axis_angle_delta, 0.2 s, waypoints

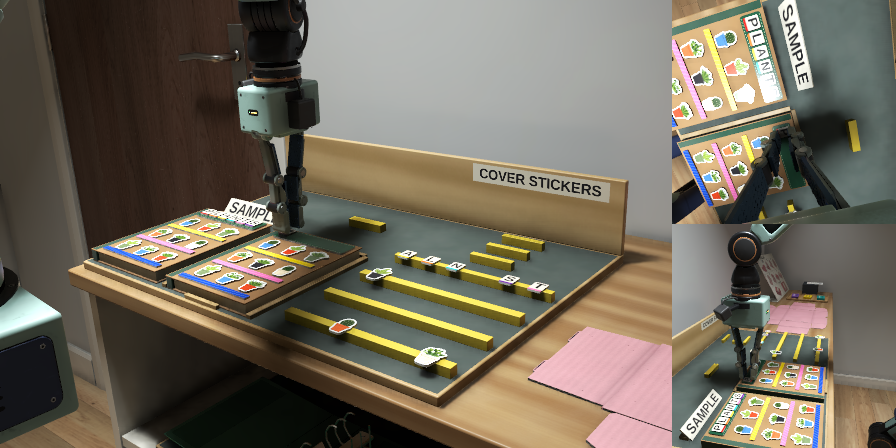R 547 208 60, -1 0 -100, 99 10 0, 14. Camera -84 -603 400, 63 71 -33, 73 -68 -6

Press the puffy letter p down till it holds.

position: 0.0 0.0 -0.8; rotation: 0.48 -0.48 -0.74 0.2
